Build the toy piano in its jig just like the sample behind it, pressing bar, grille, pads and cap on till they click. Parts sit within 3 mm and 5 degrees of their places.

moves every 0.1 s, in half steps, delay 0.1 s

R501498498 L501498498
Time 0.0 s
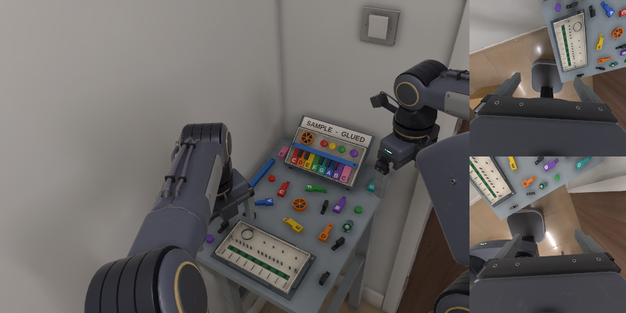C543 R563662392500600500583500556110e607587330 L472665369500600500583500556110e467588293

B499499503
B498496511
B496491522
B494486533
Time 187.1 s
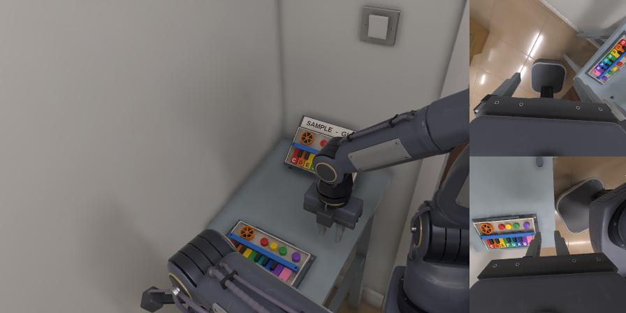C543 R527693383500600500583500444026e573581347 L475665314500600500512500599110e529588260

done
